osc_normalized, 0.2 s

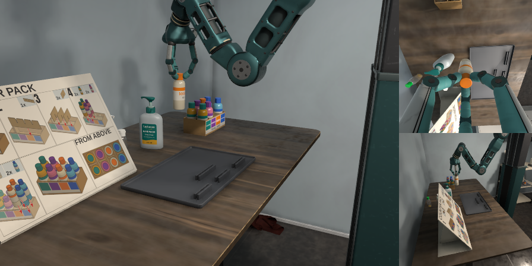R 479 -77 250, 0 1 -100, -77 64 1, 19, tips 0 -17 152, 16 9 152, -15 9 152. Base. Camera 3 1009 398, 34 -90 -27, -94 -35 1

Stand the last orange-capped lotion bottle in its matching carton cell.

[0.041, -0.304, 0.001, 0.010, 0.005, -0.123, 0.94, 0.000, 0.000, 0.000, 0.000, 0.000, 0.000, 0.000, 0.000, 0.000, 0.000, 0.000, 0.000]
